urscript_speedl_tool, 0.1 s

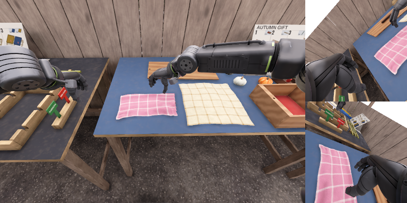R 24 362 435, -7 100 5, -79 -9 60, 55, tips 12 6 104, 18 73 105, 3 73 105, -11 74 102, -23 75 92. L -253 301 330, 0 100 9, 1 9 -100, 46, tips 12 -10 104, 18 -68 106, 3 -68 105, -11 -69 102, -23 -70 92. Base. Head 0 46. Camera 483, 0 72 69, 100 0 0

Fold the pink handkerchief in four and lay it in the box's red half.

speedl(in_tool([0.012, 0.037, 0.044, 0.00, 0.04, -0.50]), a=5) # right
rq_move(77) # right
set_thumb([0.000, 0.000, 0.000]) # right
set_index([-0.009, 0.014, 0.000]) # right
set_middle([0.000, 0.000, 0.000]) # right
set_ring([0.000, 0.000, 0.000]) # right
set_little([0.000, 0.000, 0.000]) # right
speedl(in_tool([0.003, 0.000, -0.001, 0.00, 0.00, 0.00]), a=5) # left
rq_move(109) # left
set_thumb([0.000, 0.000, 0.000]) # left
set_index([0.000, 0.000, 0.000]) # left
set_middle([0.000, 0.000, 0.000]) # left
set_ring([0.000, 0.000, 0.000]) # left
set_little([0.000, 0.000, 0.000]) # left
set_base([0.000, 0.000, 0.00])
set_head([0.00, 0.00])
